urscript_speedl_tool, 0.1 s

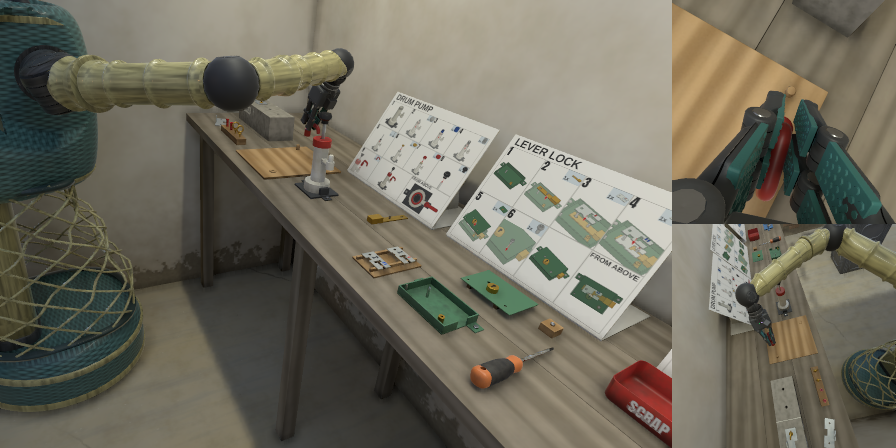R -38 371 1457, -31 89 34, 72 -1 69, 11. Camera 1348, 6 45 89, 99 -13 0

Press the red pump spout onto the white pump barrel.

speedl(in_tool([-0.163, -0.051, -0.177, -0.15, -0.07, 0.16]), a=5)
rq_move(254)
